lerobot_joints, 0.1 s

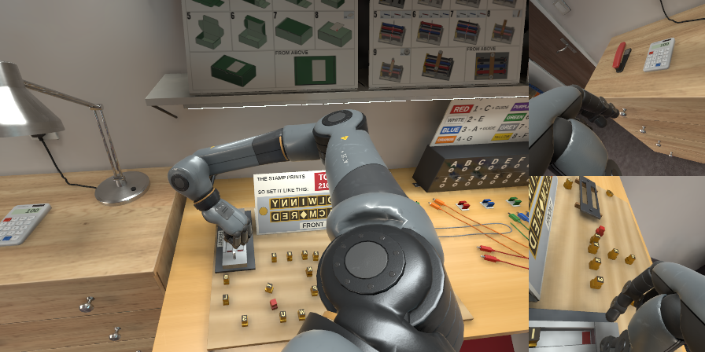R joints 62 76 -79 89 -80 104 12, 422 -339 961, 1 0 -100, -98 -22 -1, 7, tips 17 30 123, 25 63 125, 6 44 71, -13 41 63. L joints 42 56 -20 124 51 -99 50, 570 209 1182, 0 0 -100, -100 0 0, 96, tips 17 13 122, 29 -106 123, 6 -107 125, -18 -107 121. Torso joints 724. Base. Head -51 38. Camera 105 -67 1493, 50 -62 -61, -78 -63 0
{"right_j1.pos": 61.8, "right_j2.pos": 76.4, "right_j3.pos": -79.2, "right_j4.pos": 89.3, "right_j5.pos": -80.4, "right_j6.pos": 104.1, "right_j7.pos": 12.4, "right_grip.pos": 7, "right_thumb_x.pos": 16.7, "right_thumb_y.pos": 30.4, "right_thumb_z.pos": 123.3, "right_index_x.pos": 25.0, "right_index_y.pos": 62.9, "right_index_z.pos": 124.7, "right_middle_x.pos": 5.6, "right_middle_y.pos": 44.4, "right_middle_z.pos": 71.0, "right_ring_x.pos": -13.3, "right_ring_y.pos": 41.4, "right_ring_z.pos": 62.6, "left_j1.pos": 42.4, "left_j2.pos": 56.0, "left_j3.pos": -20.5, "left_j4.pos": 123.6, "left_j5.pos": 51.0, "left_j6.pos": -99.3, "left_j7.pos": 50.1, "left_grip.pos": 100, "left_thumb_x.pos": 16.9, "left_thumb_y.pos": 12.6, "left_thumb_z.pos": 122.0, "left_index_x.pos": 29.1, "left_index_y.pos": -106.0, "left_index_z.pos": 123.5, "left_middle_x.pos": 5.6, "left_middle_y.pos": -106.9, "left_middle_z.pos": 124.6, "left_ring_x.pos": -18.0, "left_ring_y.pos": -107.0, "left_ring_z.pos": 121.0, "t1.pos": 724.4, "forward.pos": 0.0, "left.pos": 0.0, "turn_left.pos": 0.0, "pan.pos": -50.9, "tilt.pos": 37.6}

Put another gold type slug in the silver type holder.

{"right_j1.pos": 59.2, "right_j2.pos": 83.3, "right_j3.pos": -80.3, "right_j4.pos": 100.9, "right_j5.pos": -75.7, "right_j6.pos": 98.7, "right_j7.pos": 22.1, "right_grip.pos": 7, "right_thumb_x.pos": 16.8, "right_thumb_y.pos": 30.3, "right_thumb_z.pos": 123.3, "right_index_x.pos": 24.7, "right_index_y.pos": 62.6, "right_index_z.pos": 124.7, "right_middle_x.pos": 5.6, "right_middle_y.pos": 44.1, "right_middle_z.pos": 74.2, "right_ring_x.pos": -13.4, "right_ring_y.pos": 40.8, "right_ring_z.pos": 65.6, "left_j1.pos": 42.3, "left_j2.pos": 56.1, "left_j3.pos": -20.5, "left_j4.pos": 123.6, "left_j5.pos": 50.9, "left_j6.pos": -99.1, "left_j7.pos": 50.1, "left_grip.pos": 100, "left_thumb_x.pos": 16.8, "left_thumb_y.pos": 12.6, "left_thumb_z.pos": 122.0, "left_index_x.pos": 29.1, "left_index_y.pos": -106.0, "left_index_z.pos": 123.5, "left_middle_x.pos": 5.6, "left_middle_y.pos": -106.9, "left_middle_z.pos": 124.6, "left_ring_x.pos": -18.0, "left_ring_y.pos": -107.0, "left_ring_z.pos": 121.0, "t1.pos": 725.2, "forward.pos": 0.0, "left.pos": 0.0, "turn_left.pos": 0.0, "pan.pos": -50.7, "tilt.pos": 37.6}
